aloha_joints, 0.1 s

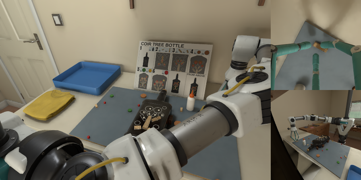R joints 116 41 -117 41 -70 88 -10, 737 -420 48, 0 0 -100, -99 -12 0, 23, tips 0 -19 199, 15 9 200, -15 9 199. Torso joints 212. Camera 5 -362 576, 71 44 -55, 48 -87 -7
[2.023, 0.716, -2.046, 0.720, -1.223, 1.530, -0.168, 0.13, 0.000, -0.019, 0.199, 0.015, 0.009, 0.200, -0.015, 0.009, 0.199, 0.212]

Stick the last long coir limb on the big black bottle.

[1.991, 0.722, -2.042, 0.733, -1.225, 1.496, -0.157, 0.13, 0.000, -0.019, 0.199, 0.015, 0.009, 0.200, -0.015, 0.009, 0.199, 0.212]
